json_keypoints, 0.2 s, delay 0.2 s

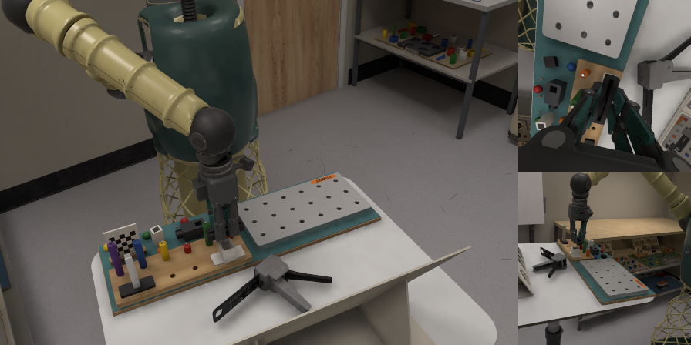R 769 -5 109, 1 0 -100, 97 22 0, 21. Camera 1524 -30 785, -80 11 -59, 18 98 -6
{"arm": {"points": [768.6, -5.1, 229.3, 749.2, -9.9, 109.2, 789.3, -0.7, 109.4]}}

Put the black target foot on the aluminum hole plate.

{"arm": {"points": [739.8, 89.5, 226.6, 726.3, 86.8, 106.5, 754.4, 93.2, 106.7]}}
